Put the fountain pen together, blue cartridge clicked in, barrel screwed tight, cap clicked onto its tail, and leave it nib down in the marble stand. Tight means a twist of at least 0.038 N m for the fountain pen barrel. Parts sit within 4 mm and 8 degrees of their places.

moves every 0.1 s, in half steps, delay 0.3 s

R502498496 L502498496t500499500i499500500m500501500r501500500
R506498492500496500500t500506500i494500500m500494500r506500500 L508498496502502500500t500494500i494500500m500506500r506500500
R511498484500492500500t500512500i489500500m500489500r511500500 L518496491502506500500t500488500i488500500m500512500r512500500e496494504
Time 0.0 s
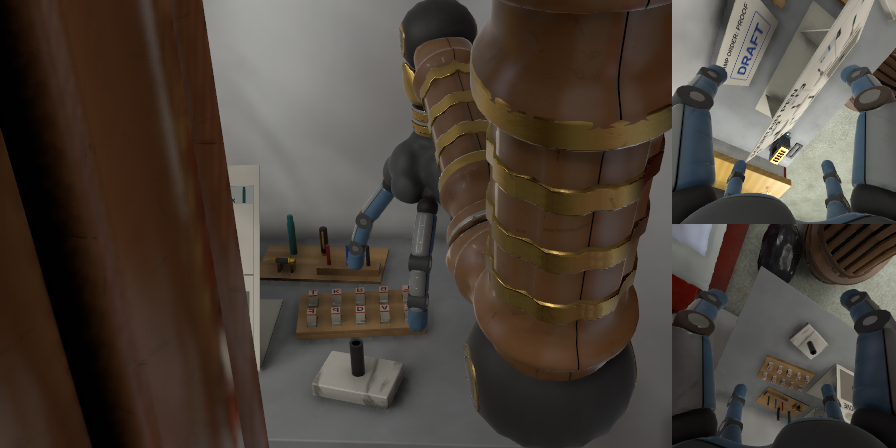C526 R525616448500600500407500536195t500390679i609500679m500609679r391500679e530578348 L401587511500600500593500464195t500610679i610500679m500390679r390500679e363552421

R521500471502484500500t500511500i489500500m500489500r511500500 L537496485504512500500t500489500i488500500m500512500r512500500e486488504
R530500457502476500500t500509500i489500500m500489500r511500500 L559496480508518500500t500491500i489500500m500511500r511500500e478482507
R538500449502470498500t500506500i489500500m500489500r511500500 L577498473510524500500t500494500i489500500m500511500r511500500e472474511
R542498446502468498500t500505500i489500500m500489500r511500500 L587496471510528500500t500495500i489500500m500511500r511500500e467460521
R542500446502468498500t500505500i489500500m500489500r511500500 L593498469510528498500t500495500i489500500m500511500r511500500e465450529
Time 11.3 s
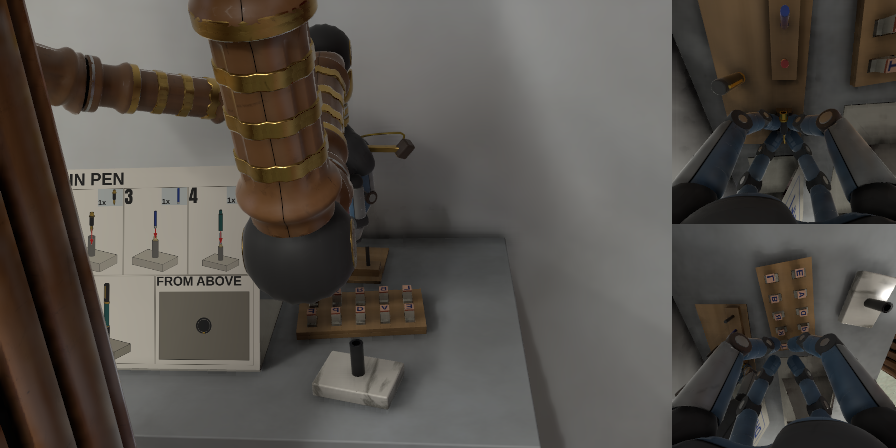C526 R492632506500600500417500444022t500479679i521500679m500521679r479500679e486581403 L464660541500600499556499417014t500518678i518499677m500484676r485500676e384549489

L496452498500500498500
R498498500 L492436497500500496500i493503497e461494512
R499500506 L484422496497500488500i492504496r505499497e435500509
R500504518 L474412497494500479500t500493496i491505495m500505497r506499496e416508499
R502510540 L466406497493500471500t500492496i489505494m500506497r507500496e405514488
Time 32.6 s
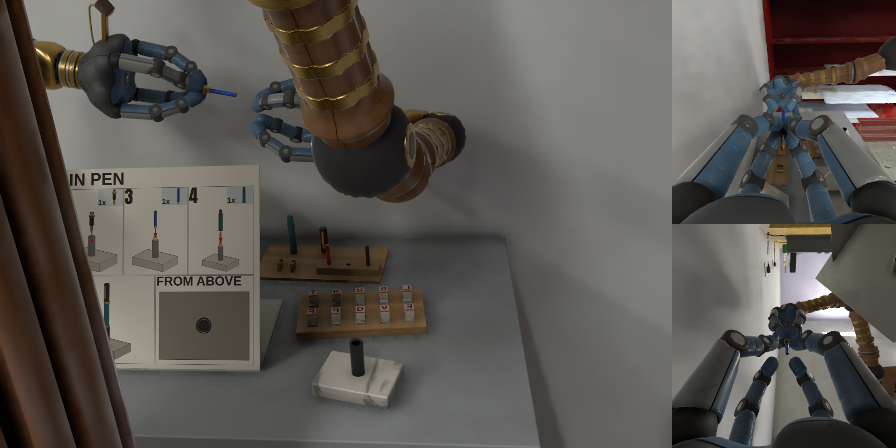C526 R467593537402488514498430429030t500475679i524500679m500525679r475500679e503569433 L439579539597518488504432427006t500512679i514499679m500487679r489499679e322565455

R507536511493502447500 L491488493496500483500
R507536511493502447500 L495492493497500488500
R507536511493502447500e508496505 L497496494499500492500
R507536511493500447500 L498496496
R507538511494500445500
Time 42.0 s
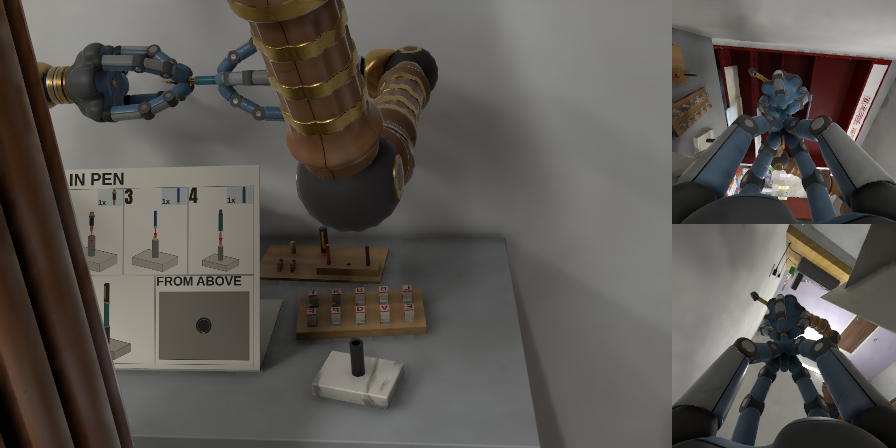C526 R454576535401499514487471405008t500487678i514500678m500514678r486500678e499574424 L435576538599500487509435575005t500512679i514499679m500487679r489499679e313560457

hold
R500492496
R499494494
R501498492
R501502494
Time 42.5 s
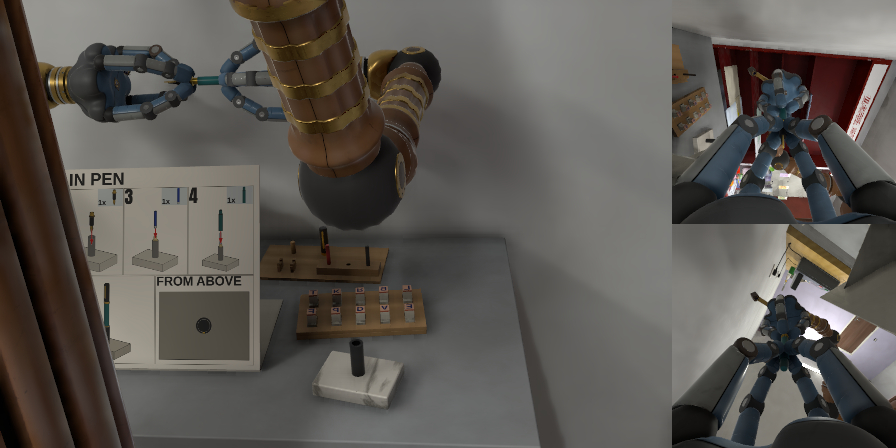C526 R456576536401499514487471405008t500487678i514500678m500514678r486500678e500574424 L436576538599500487510435575005t500512679i514499679m500487679r489499679e313560457

R502504498
R502502500
R500498500
R494496499
R490496497
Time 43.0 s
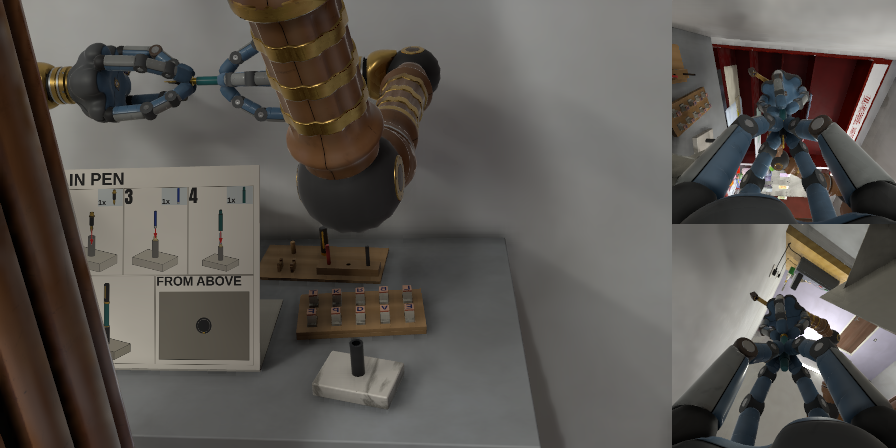C526 R455576535401499514487471405008t500487678i514500678m500514678r486500678e499574424 L436576537599500487510435575005t500512679i514499679m500487679r489499679e313560457

R492498495
Ri483499490m499484491
hold
hold
R500498498463500506500 L504498496535500496500
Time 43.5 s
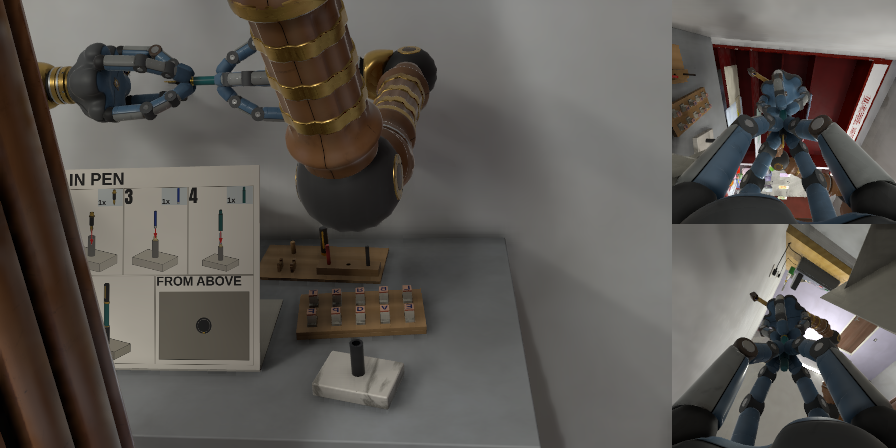C526 R454576535401499514487471405008t500487678i514500678m500514678r486500678e499574424 L436576538599500487510435575005t500512679i514499679m500487679r489499679e313560457

R500498498425500510500 L504498496571500491500e527518493
R500498496410498513500 L504500496584500488500
R498498496408498513500 L504498496586500489500
R498498496408500513500e510498503 L502498496586500489500e527516493
R498498496408500513500 L502498496586500489500
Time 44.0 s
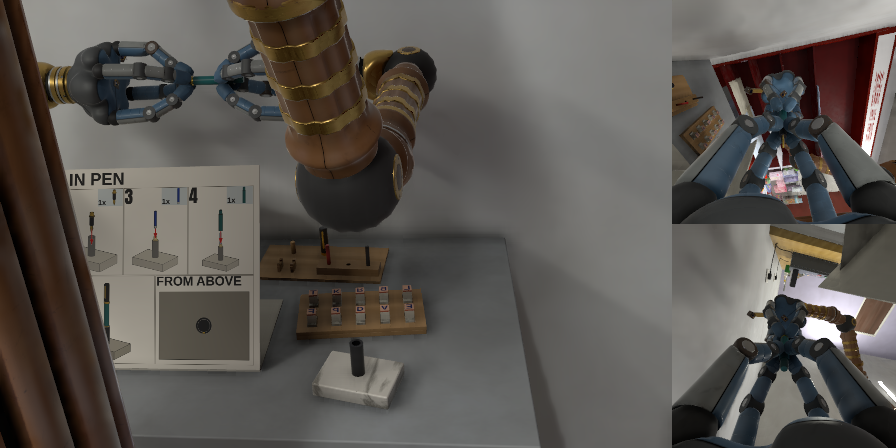C526 R454576536401499514489438422008t500487678i514499678m500514678r486500678e499574424 L436576538599500487506413549005t500512679i514499679m500487679r489500679e316562456

R498498496410498513500 L502498496586500489500
R498498498410498513500 L502500496586500489500e524512496
R500500498410498513500 L504500496586500489500
R500500498410500511500 L504498496586500489500
R498498496410500511500 L502498496584500488500e520508500
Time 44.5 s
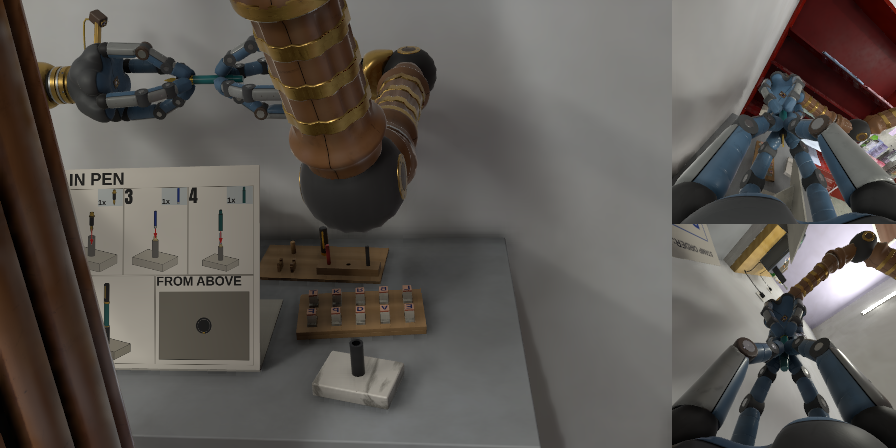C526 R454576535401499514500400498008t500487678i514499678m500515678r486500678e500574423 L436576538599500487496404471005t500512679i514499679m500487679r489500679e323567452

R498498496408498513500 L502498496586500489500
R498498498406498515500 L502498496588500489500
R500498498406500513500 L502498496588500489500e516504504
R500500498406500513500 L504498496588502489500
R498500498406500515500 L502498496590500489500
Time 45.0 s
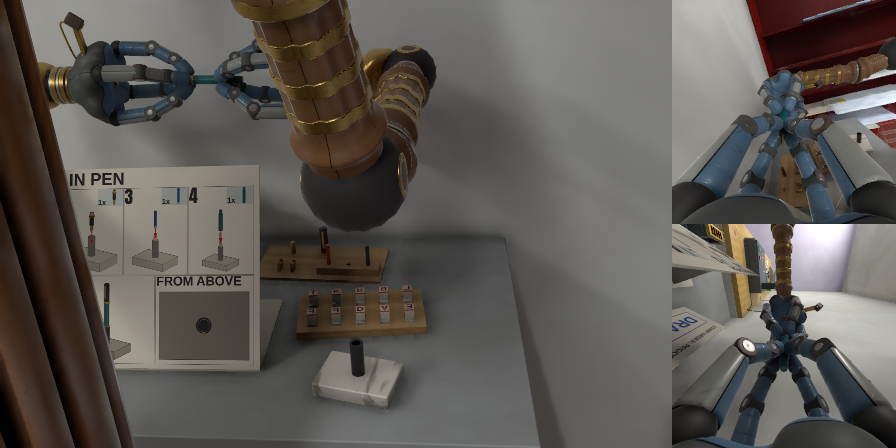C526 R454576535401500513510435575008t500487678i514499678m500515678r486500678e500574424 L436576538599500487488456411005t500512679i514499679m500487679r489500679e329570449

R498498498406500515500 L503498494588500487500e514504501
R498498496404500512500 L503496494588502487500
R498498498404498512500 L502498496588500489500
R500500498406500513500 L504498496588500489500e512504501
R500500498406500513500 L505498494588500489500
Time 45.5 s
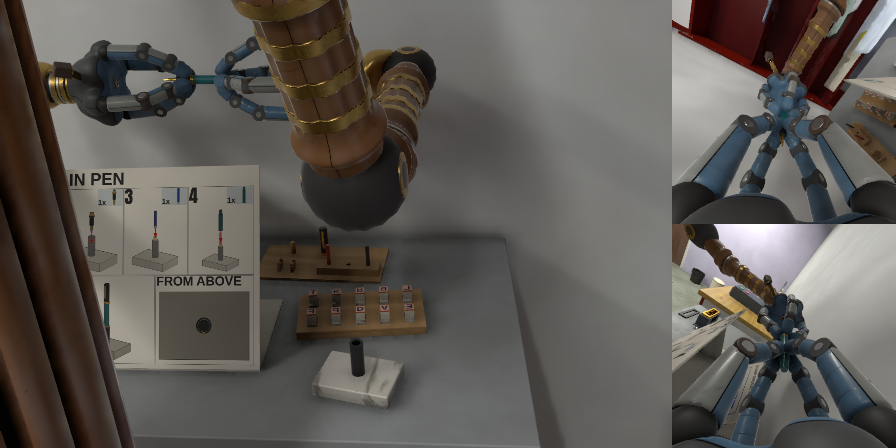C526 R454576535401499513513520597008t500487678i514499678m500515678r486500678e500574424 L436576538599500487488538409005t500512679i514499679m500487679r489500679e333572447

R498498498406500513500 L503498494588500489500
R498498498406500513500e510496505 L502496496588500489500e508500505
R498498498406500513500 L502496496590502489500
R498500498404500514500 L503498494590502489500
R498500498404500514500 L503498494588500489500e508500503
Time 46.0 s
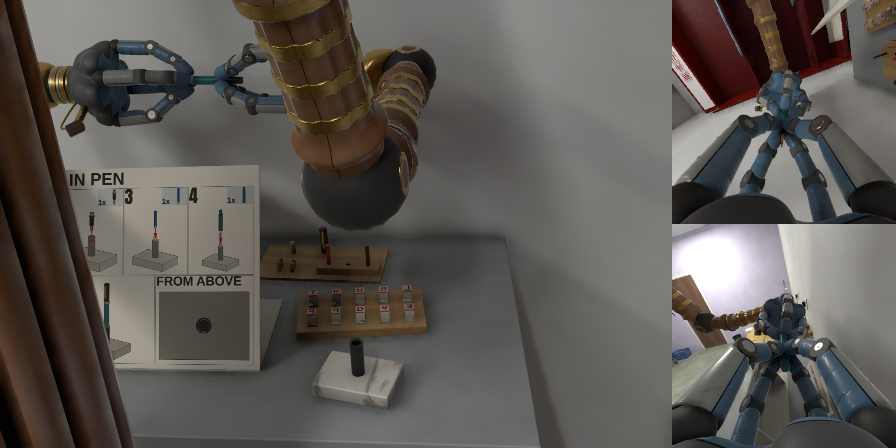C526 R454576535401500513505590543008t500487678i514499678m500515678r486500678e500574424 L436576538599500487496595468005t500512679i514499679m500487679r489500679e337574446

R500498498406500513500 L502498496586500487500
R498496498408500511500 L502498496586500489500
R498498498408500511500 L503498494586500489500i482502490m501516490r517500490e504500504
R498498496410500513500 L502498496584500488500
R498498498410500513500 L502498496584500488500
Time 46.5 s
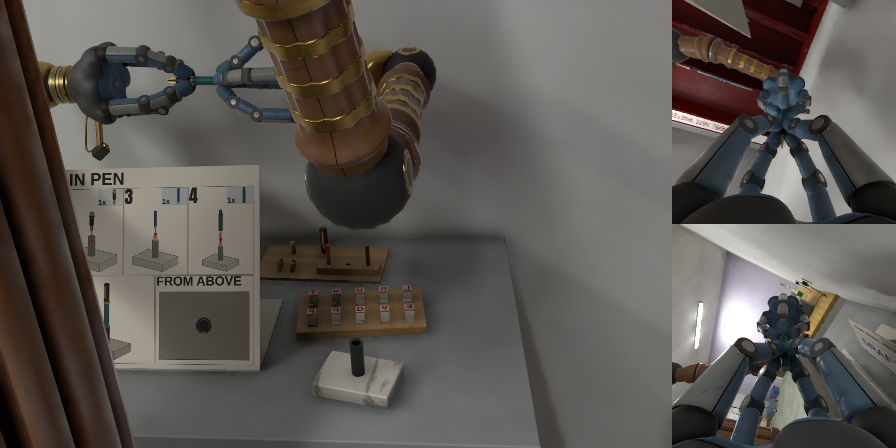C526 R454576535401499513493589456008t500487678i514499679m500515678r486500678e501573424 L436576538599500487506587549005t500512679i514499679m500487679r489500679e340575445

R498498498431500509500 L502498496565500493500
R498498498467500505500 L502498496530500497500
Rt499512493i483500491m500484491r518498490
hold
hold
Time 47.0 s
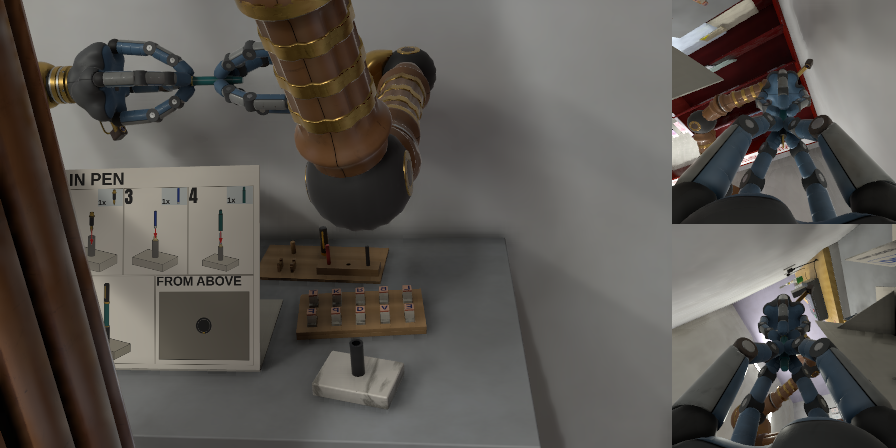C526 R454576535401499513487534407008t500487678i514499678m500515678r486500678e501574423 L436576538599500487512535593005t500512679i514499679m500487678r489500679e342576445

Rt500506496i491500495m500492495r509499495
R498498498504500498500t500500499i500500499m499500500r500500499 L502498496496500500500
Rt500499500i501500500m500501500r499500500
R498498498512500499500t500499500i501500500m500502500r498500500 L502498496490500501500
R498498498545500495500t500498500i502500500m500502500r498500500 L502498496457500506500e489496509
R500498496577500490500t500497500i503500500m500503500r497500500 L502498496425500510500
R500498496592500487500t500492500i507500500m500507500r493500500 L500498496412500511500
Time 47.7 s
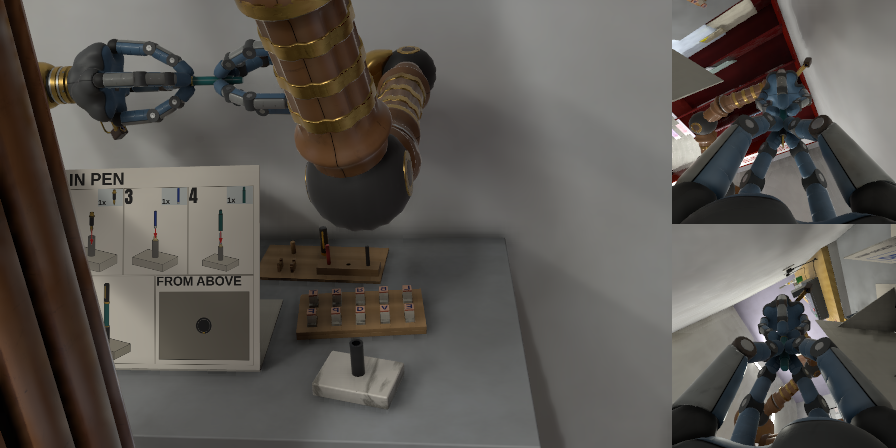C526 R454576535401499513487534407011t500486678i515499679m500516679r485500679e501574423 L436576538599500487512535593005t500512679i514499679m500487678r489500679e342576445

R500498498594502487500t500494500i506500500m500506500 L500498496412500511500e487492511
R500498498594502487500m500503500r495501500 L500498498412500511500
R502498498592500487500 L498498498412500513500
R502498498592500487500 L500498496412502511500e487494513
R500498498592500487500 L500498498412500511500
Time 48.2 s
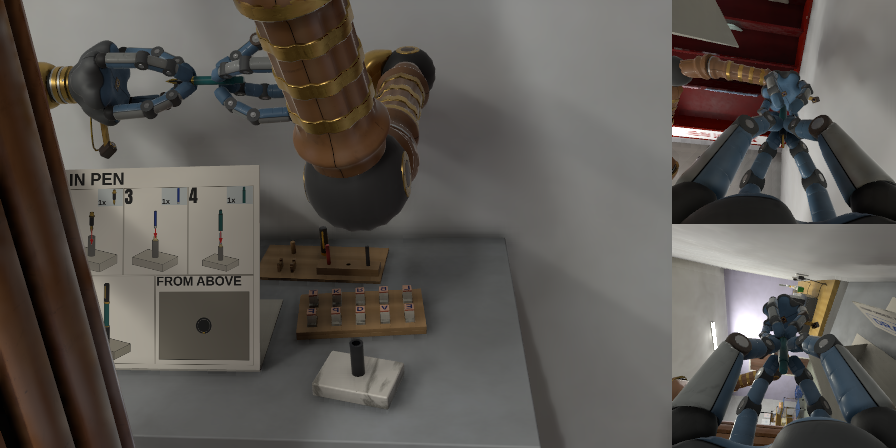C526 R453576535401499513492586449024t500479678i521500679m500522678r479499679e501574424 L437576537599500487507584553005t500512679i514499679m500487678r489499679e340575445

R500500496592500487500 L498498498412500511500
R500498496592500487500e508496505 L498498496412500511500e485490513
R500498496592500487500 L500498496410500511500
R500498498592500487500 L500498498410500511500
R500498498592500487500 L500500498412502511500e484490514
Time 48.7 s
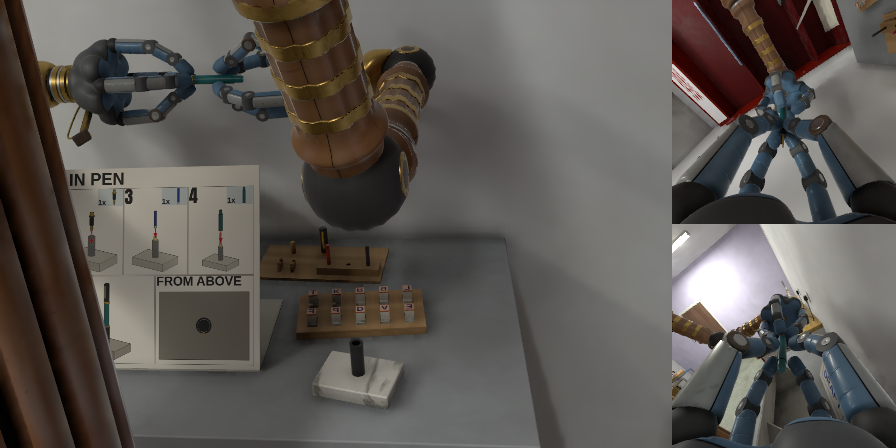C526 R454576535401500513504594534025t500478678i523500679m500522678r477500679e500574424 L436576538599500487496596472005t500512679i514499679m500487678r489499679e338574446

R502498498592500487500 L500500498412502511500
R500500496592500487500 L500498496412500513500e483490512
R500498496592500489500 L500498496412500513500
R500498496592500487500 L498498496412500511500e483490512
R500498498592500487500 L500498496412500511500
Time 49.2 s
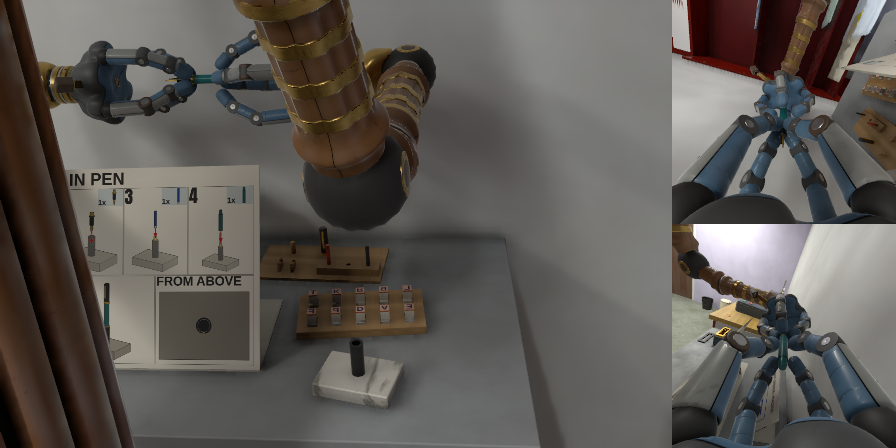C526 R454576535401500513513533594025t500478678i523500679m500522678r477500679e501574424 L436576538599500486487541410005t500512679i514499679m500487678r489499679e334573448

R500498498592500487500 L500498498412500511500e483488512
R500498498592500487500 L500498498410500511500
R500498496592500487500 L500500498410500511500e480488514
R500498496592502487500 L500498496412500511500
R502498496592502487500 L500498496412500513500
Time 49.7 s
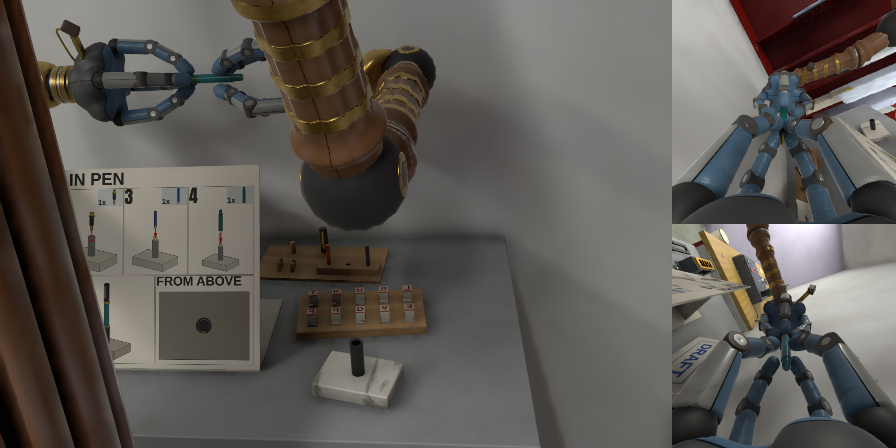C526 R454576535401500513511447584025t500478678i523500679m500522678r477500679e500574424 L436576538599500486487459410005t500512679i514499679m500487678r489499679e329571449

R502498496592500487500 L498498496412500513500i481501489m500515491r516501490e476484516
R500498496592500487500 L500498496412500511500
R500498498590500489500 L500498496414500511500e478482518
R500498498561500492500 L500498498443500508500
hold
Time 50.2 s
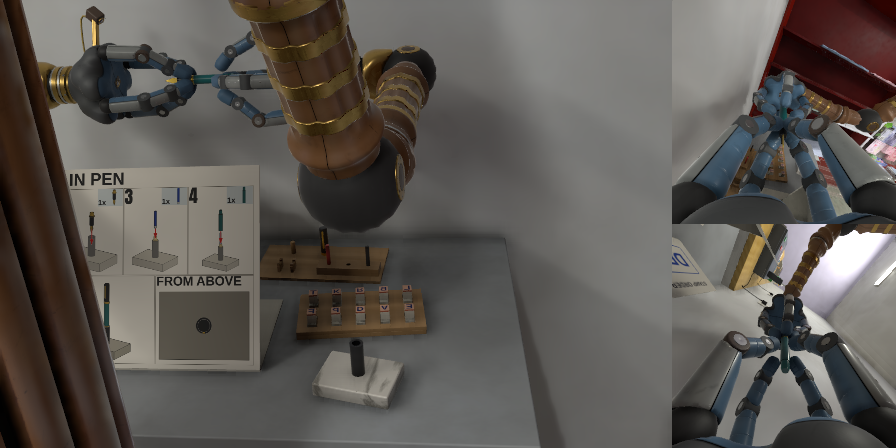C526 R454576535401500514502401512025t500478678i523500679m500522678r477500679e500574424 L436576538599500486496404473005t500512679i514499679m500487678r489499679e324568452

L502498496496500500500
R500498496500500500500
L500498496
Rt500501500i498500500r501500500
Rt500504500i495500500m500496500r505500500 L500498498502500500500t500487493i480502488m500516490r518501489
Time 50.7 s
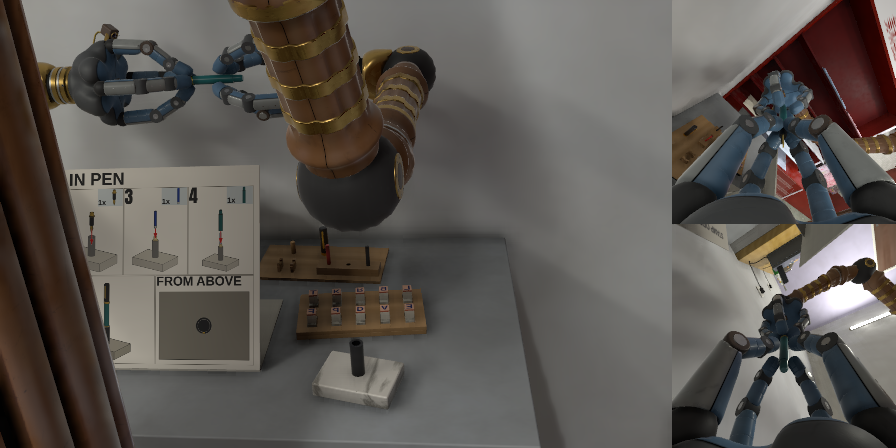C526 R454576535401499514496405468025t500478678i523500679m500522678r477500679e499574424 L436576538599499486501401515005t500512679i514499679m500487678r489500679e320565453

R502500498498500500500i494500500
R502500498496500500500t500504500i494500499m500496500r505500500 L500498496504500500500
Rt500504500i494500499m500495500r505500500
R500496496498500502500t500504500i494500500r505500500 L502498496504500500500
R500498496494500501500t500504500m500495500r506500500 L502498496506500499500
R500498496465500504500t500504501i500501500m501500500r501500500 L500498496533500495500
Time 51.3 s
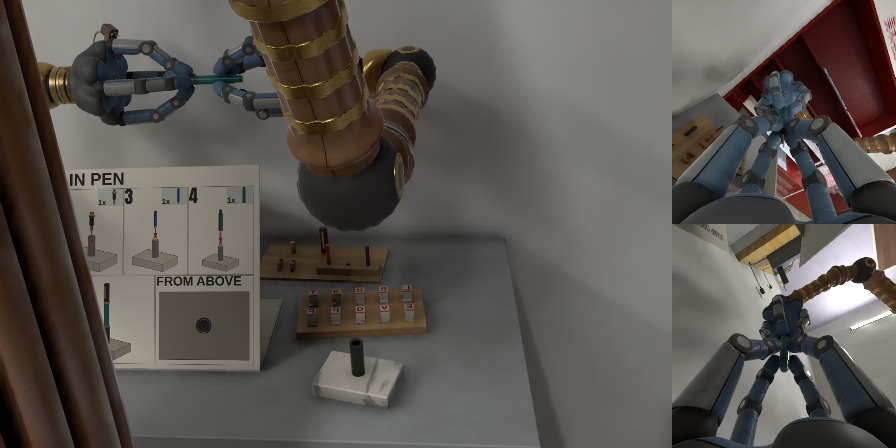C526 R454576536401500513496405470018t500482678i517500679m500519679r481500679e499574424 L436576538599499486501401514005t500512679i514499679m500487678r489500679e320565453

R500498496433500509500t500501499i495501497m500496498r505500497 L502500496567500491500e519510496
R500498498414500511500t500505496i488501493m500489494r512499493 L502498496588500489500
R500498498410500513500t500509493i482501489m499482489r518499489 L502498498592500487500e554528483
R500498498410500513500t500511493i481501488m499482489r519499489 L502496498592500487500e581536476
R502500496408500513500t500510494i481502489 L504498496590500489500e585534476
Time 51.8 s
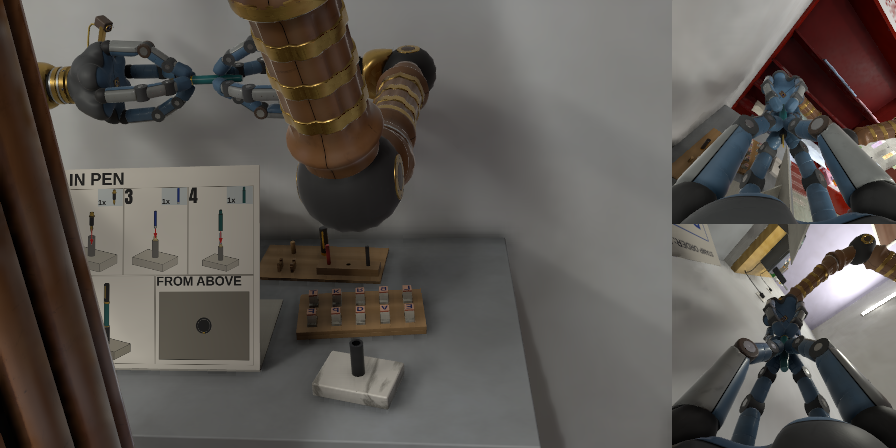C526 R454576535401500514500400496011t500486680i515499680m500517679r484501680e499574424 L436576538599499486498401487005t500512679i514499679m500487678r489500679e323567452

R502498496408498513500r518499489e512496505 L502498496590500489500e576524484
R502500496410498513500 L502500496590500487500e557516492
R502500498410500513500i482502489 L500498496592500487500
R500498498408500513500 L498498498594500487500
R498498498406500513500 L498496498594500487500
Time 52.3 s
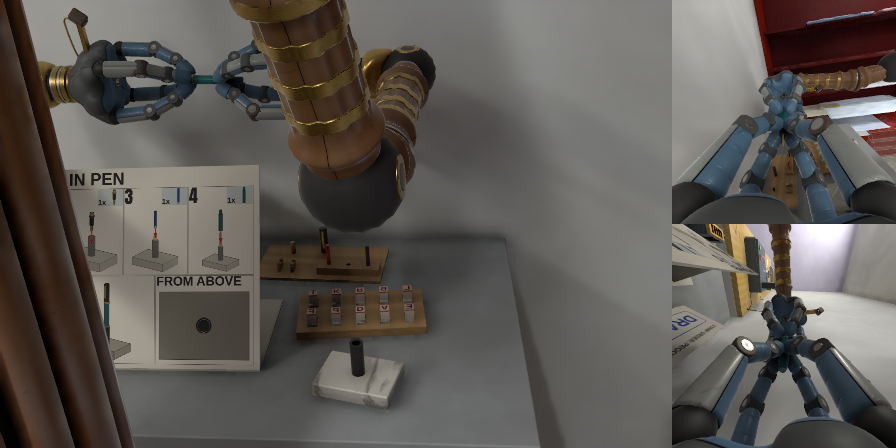C526 R454576535401500513510434574008t500487678i513499679m500514678r486500679e500574424 L436576538599500486489447416005t500512679i514499679m500487678r489500679e342575445

R500498498406500513500 L500498496594500487500
R500500496406500513500 L500498496594500487500
R500500496406500513500 L500496496596500488500e497496508
R500498498406500515500 L500496498596500488500
R500498498404500514500 L500496498596500488500
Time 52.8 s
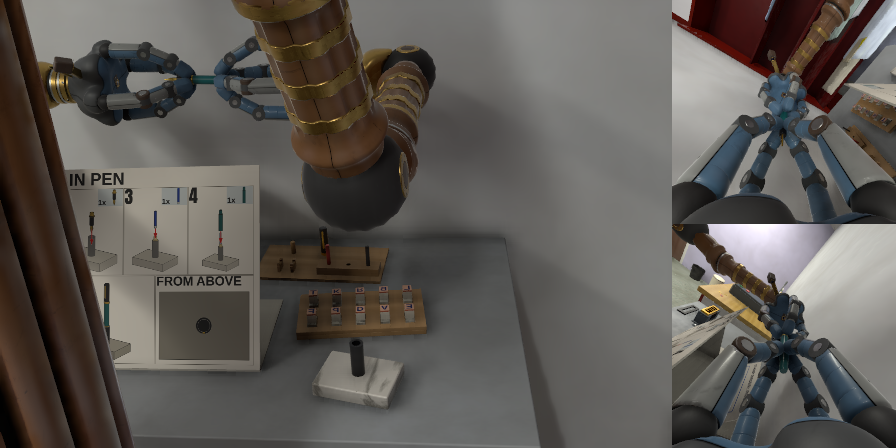C526 R454576535401500513513517598008t500487678i513499679m500514678r486500679e501574424 L436576538599500487487533407005t500512679i514499679m500487678r489500679e347577444

R500500498404500512500 L500498496594500487500
R500500498406500513500i482503489 L500498496594500487500
R500498496406500513500 L500498498596500488500e495498508
R500498496406500513500m498484490 L500498498596500488500
R500498498406500513500e512496505 L498498496594500487500t500487492i479501487m501515491
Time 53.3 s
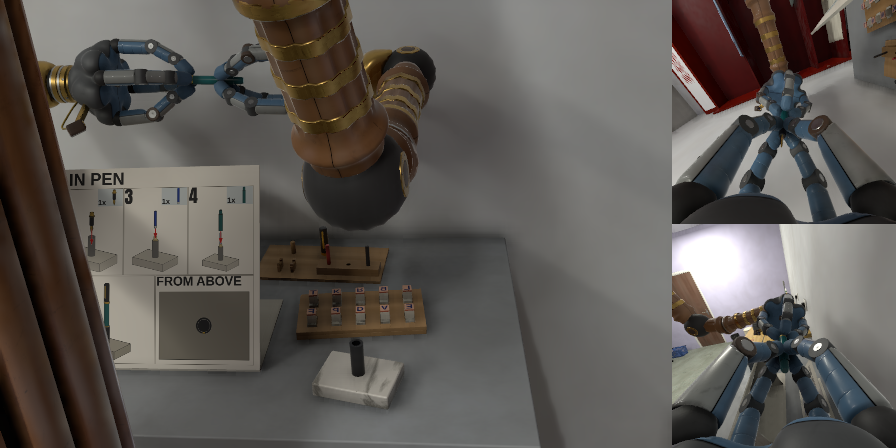C526 R454576535401499513506589546008t500487678i513499679m500514678r486500679e501574424 L436576538599501487495595469005t500512679i514499679m500487678r489500679e348577444

R500500498408500513500 L500498496592500487500
R502498498410500513500 L500498498592500487500
R500498498410500513500 L500498496592500487500
R500498498421500510500 L500498496579500490500
R500498496455500505500 L500498496545500495500i480504487r518499489
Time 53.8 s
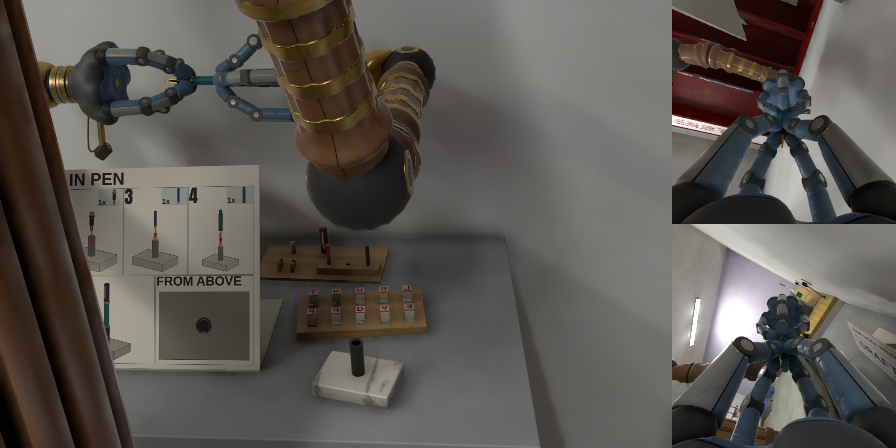C526 R453576535401499513494591460008t500487678i513499679m500514678r486500679e502574423 L436576538599500487507583555005t500512679i514499679m500487678r489500679e349577443

Ri482505489m497484491r517497490 Lm505516491
Li481507488r518496489
R500498498500500500500
Li481508488m507516491r518495489
hold
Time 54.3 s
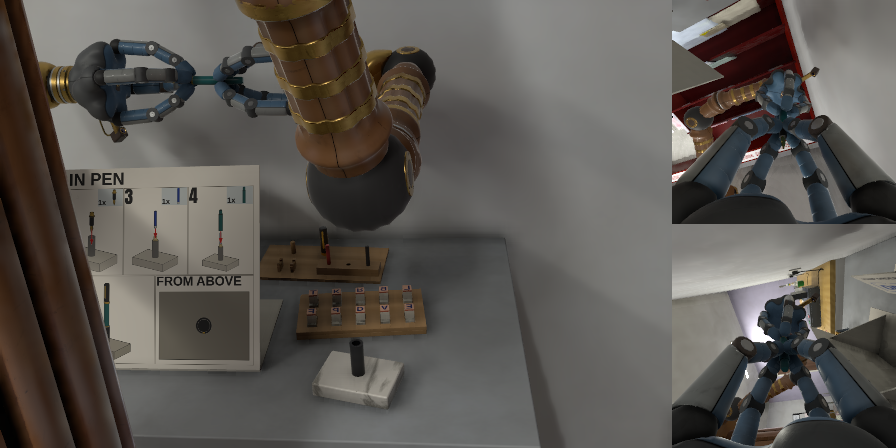C526 R454576535401499513489556418008t500487678i513498679m501514678r486501678e502574423 L436576538599500487512541590005t500511679i513496678m496487678r488502679e350578443

Rt500506497i488503493m497489494r511497494
Rt500501500i497501499m499497499r503499499 Li482509489m508515491r517494490
R500498498498500500500t500499500i501500500m500501500r499500500
Rt500499500i501500500m500501500r499500500
R500498496500500500500t500498499i502501499m499502499r498499499
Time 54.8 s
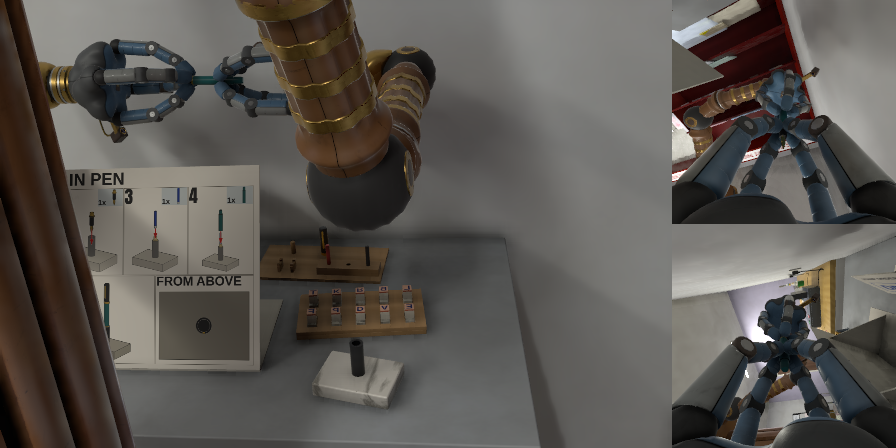C526 R454576535401499513489556418008t500487678i513499679m501515678r486501679e502574423 L436576538599500487511542590005t500511679i513497678m497487678r489502679e350578443

Rt500498499i502501499m499502499r498499499
R502500496508500499500t500492500i509501500m499507500r492499500 Lt499489493i481505488m502514492r514497491
R513500495526500497500t500489501i511501500m499510501r490499500 Lt500492495i484503491m499510495r509499495
R529498495547500495500t500492501m499508501 Li484501491
R549498491567500491500t500496501 Li484500491m497510495r508501496
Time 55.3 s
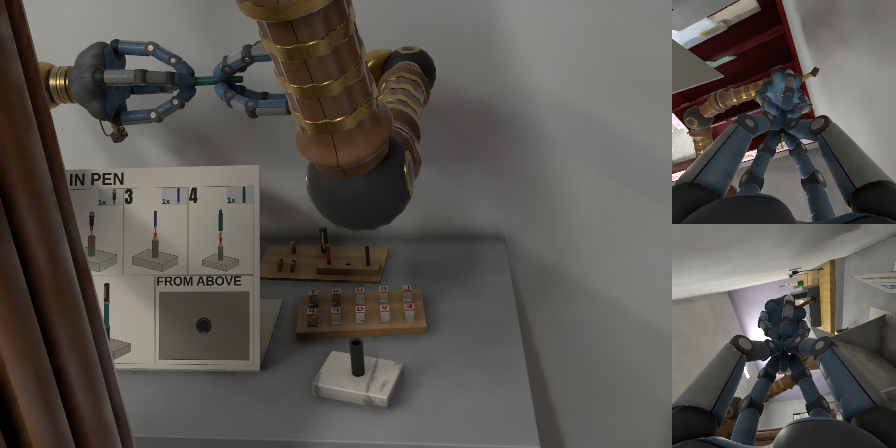C526 R454576535401499513489556418014t500484678i516499679m501517678r483501678e502574423 L436576537599500487512541590005t500511679i515501679m503487679r490498678e350578443

R561506490580498484500 Li483500490
R556528500582496466500t500499500
R543548508581492452500 Li483499490r509502495
R531558513578486442500
R520564518577480437500e526486519
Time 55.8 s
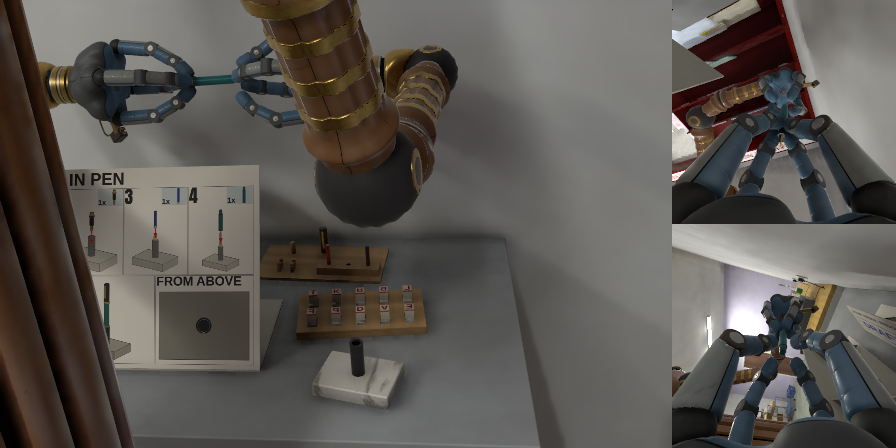C526 R463577534401501513495589455033t500474679i527499679m500526679r474500678e504573424 L436576537599500487512541590006t500512679i515502680m503486679r490497679e350578443

R516566518575472437500
R516564518571464437500 L498498498i483498491m498511494r509502495
R516566518567456436500
R516566518563450436500
R514566518557444437500 Lt501492496m498511494r510503495
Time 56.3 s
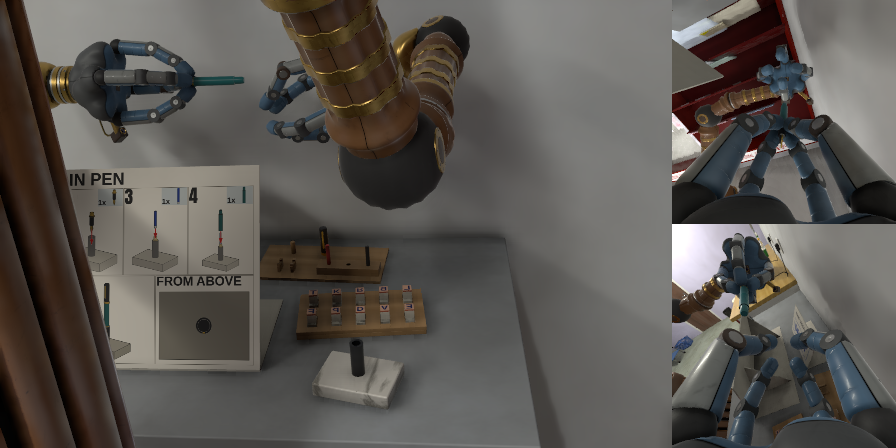C526 R472595539410541513543585530034t500473679i527499679m500526679r473500678e510570428 L436576538599500487512541590006t500512679i515501679m502486679r490498679e350578443

R514564518550438439500
R514566518544430440500e515478532
R512568517538426442500e515474534
R514568518530424441500e510472541 Lt501491495i485500491m501510494r511500493
R514566518524422442500e505470547
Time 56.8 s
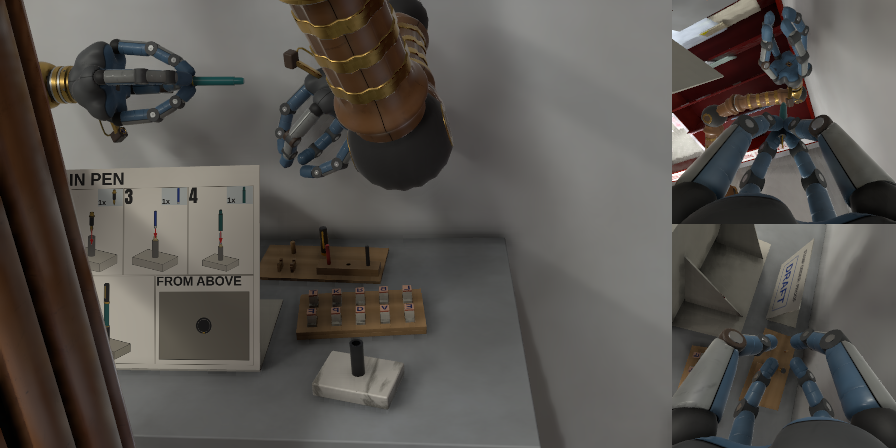C526 R478615544440580510543522588034t500473679i527499679m500526679r473500678e513567433 L436576538599500487512541590006t500512679i514499679m500486679r489500679e350578443

R513564515516418445500
R511558513509422453500
R507542509503440466500
R504524504500460478500
R500508500501482490500
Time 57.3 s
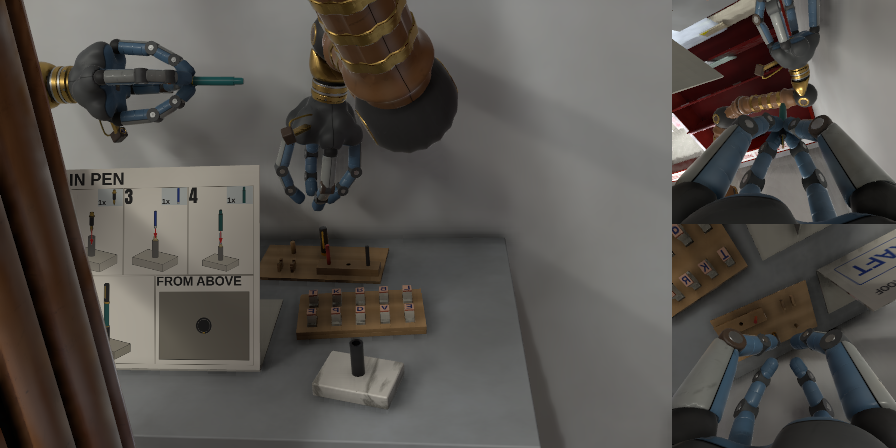C526 R483635549484599505470491595034t500473679i527499679m500526679r473500678e515559443 L436576538599500487512541590006t500512679i514499679m499486679r488500679e350578443

R500500496500496498500
hold
hold
R498506500
R498516500
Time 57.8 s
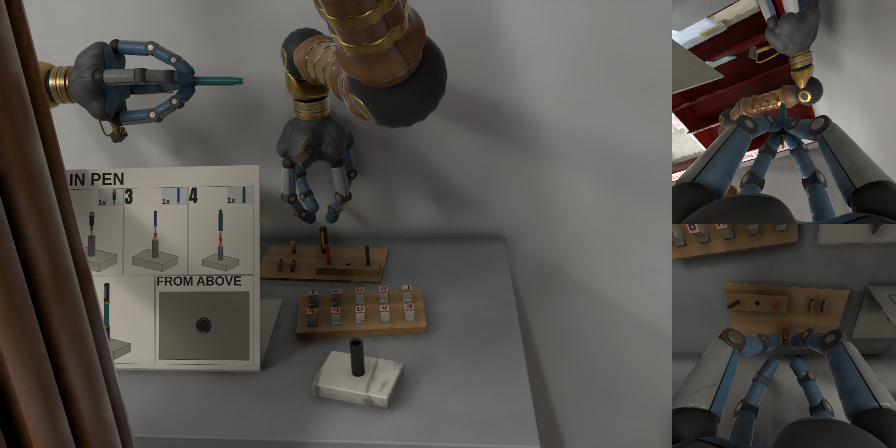C526 R485642551501600503440498580034t500473679i527499679m500526679r473500678e514556449 L436576538599500487512541590006t500512679i514499679m499486679r488500679e350578443

R498528502
R498536502
R498534500
R498530498
R500524498
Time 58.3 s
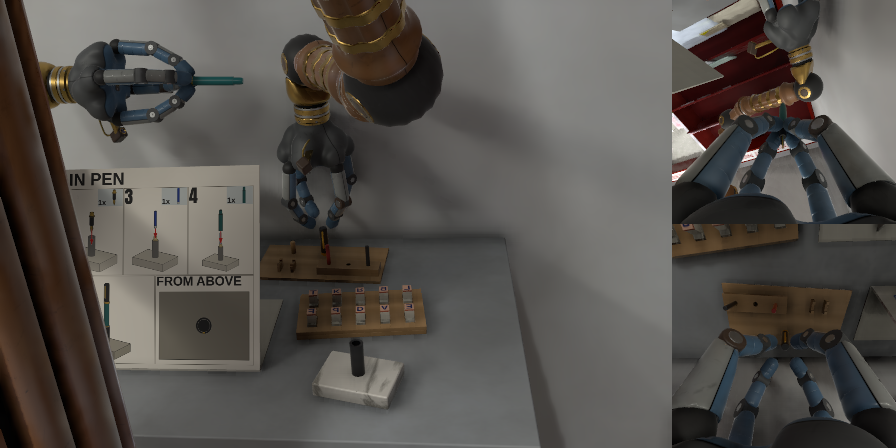C526 R485646552501600503440498580034t500473679i527499679m500526679r473500678e512555450 L436576538599500487512541590006t500512679i514499679m499486679r488500679e350578443

R500516498
R500508496 Li485501491m502511494r511499494
hold
hold
hold
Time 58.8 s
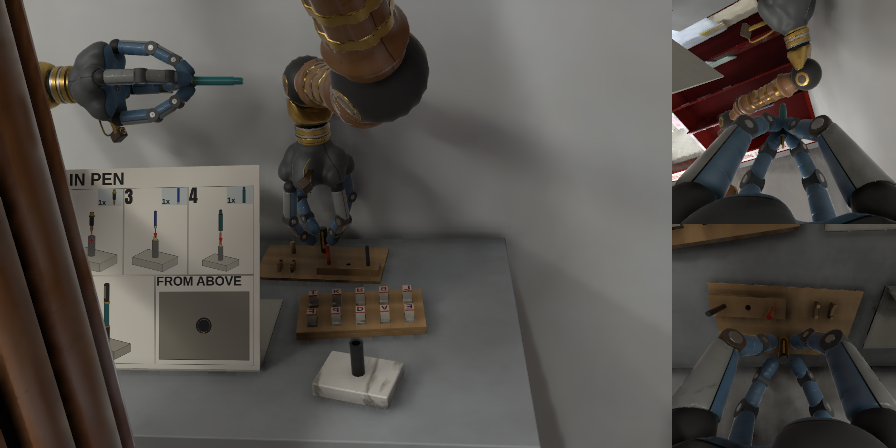C526 R485654552501600503440498580034t500473679i527499679m500526679r473500678e509555452 L436576538599500487512541590006t500512679i514499679m499486679r488500679e350578443

Rt500504500i495501500m500495500r504500500
hold
Rt500504500m500495500r504500500
Rt500504500i495500500m500494500r504500500
Rt500504500i495500500m500495500r504500500
Rt500504500i495500500m500494500r504500500
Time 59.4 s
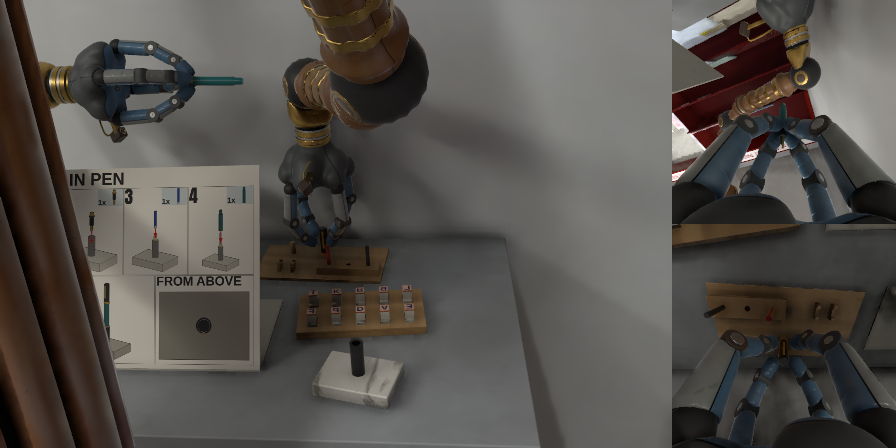C526 R485654552501600503440498580028t500476679i524500679m500524679r476500679e509555452 L436576538599500487512541590006t500512679i514499679m500486679r488499679e350578443

Rt500504500i495500500m500494500r505500500
R500496498t500504500i495500500m500494499r505500500
R500486498t500504500i495500500m500494499r505500500
R500472498t500499500i494500500m500499499r503500500
R500450496t500502499i498500499m500497498r502500499e518492502
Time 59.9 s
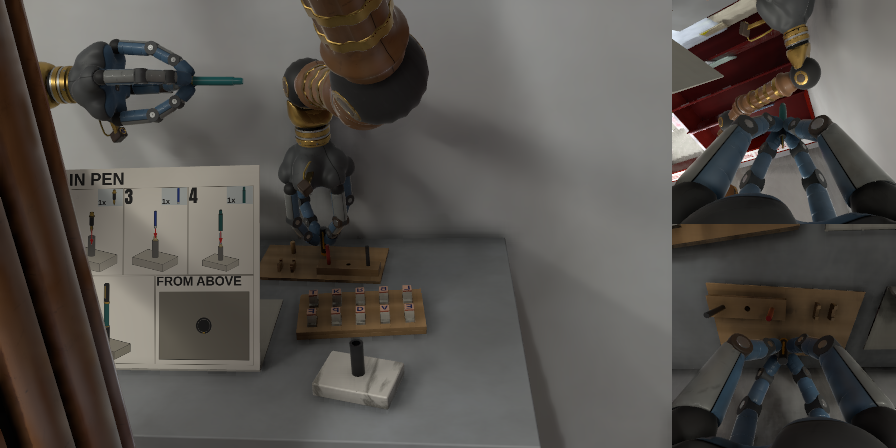C526 R485654552501600503440498580015t500482679i518500679m500516679r481500679e509555452 L436576538599500487512541590006t500512679i514499679m500486679r488499679e350578443

R500430496t500507496i490500494m500489494r510500494
R503416494501498508500t500514493i483500488m500481489r518500489
R501416488502498518500t500516491i478500486m500477486r523500486
R502420482503498534500
R500424476503498547500
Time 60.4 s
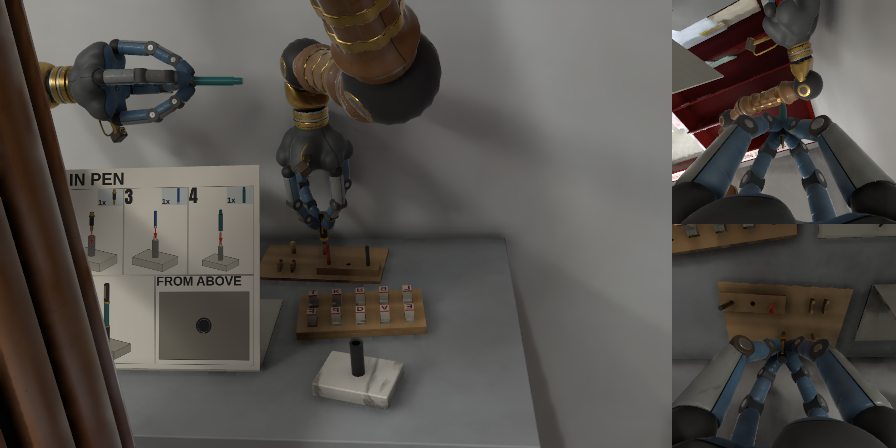C526 R484644552501600504440497580011t500483679i514500679m500514679r483500679e513555450 L436576538599500487512541590006t500512679i514499679m500486679r488499679e350578443

R501428474505498553500
R499432474504498555500m499478486
R499432474504498555500e519510470
R499432474504498555500
R499430474506498555500
